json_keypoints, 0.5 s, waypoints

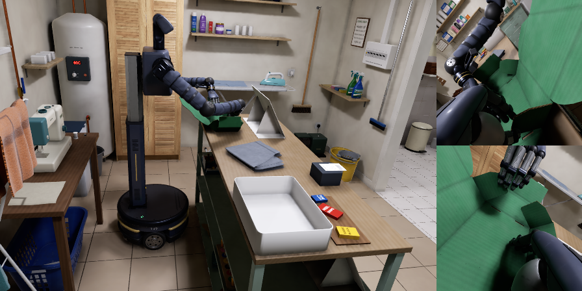R 531 -11 16, -11 6 -99, 1 100 6, 96, tips 16 -13 123, 21 105 125, 4 104 126, -12 107 122, -28 105 102. L 432 150 85, 8 -20 -98, -2 98 -21, 15, tips 15 -32 125, 21 -60 126, 4 -64 126, -13 -66 121, -28 -65 109. Base. Camera 3 -2078 769, 20 90 -40, 98 -19 7
{"right": {"points": [544.5, -17.7, 134.9, 530.0, -68.8, 12.6, 531.7, 47.0, 19.1], "thumb": [16.4, -12.8, 122.8], "index": [21.4, 104.6, 124.6], "middle": [4.0, 104.5, 125.9], "ring": [-12.3, 106.8, 121.9], "little": [-27.9, 104.7, 102.0]}, "left": {"points": [421.5, 174.7, 201.8, 431.2, 167.6, 81.1, 431.9, 133.0, 88.4], "thumb": [15.5, -31.7, 125.0], "index": [21.0, -60.4, 125.9], "middle": [4.0, -63.8, 125.5], "ring": [-12.7, -66.2, 121.2], "little": [-27.8, -65.1, 109.1]}, "base": [0.0, 0.0, 0.000]}

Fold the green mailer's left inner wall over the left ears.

{"right": {"points": [543.6, -19.2, 108.6, 525.4, -69.3, -11.7, 526.8, 38.5, -8.5], "thumb": [15.3, 1.1, 125.8], "index": [21.4, 105.2, 124.8], "middle": [4.0, 92.4, 127.8], "ring": [-12.3, 106.2, 121.9], "little": [-27.8, 104.6, 102.0]}, "left": {"points": [425.3, 172.6, 182.4, 434.8, 158.2, 63.2, 435.1, 138.1, 67.4], "thumb": [14.5, -41.3, 124.0], "index": [21.0, -50.1, 125.1], "middle": [4.0, -52.3, 125.7], "ring": [-12.7, -58.4, 121.2], "little": [-27.9, -55.3, 109.1]}}
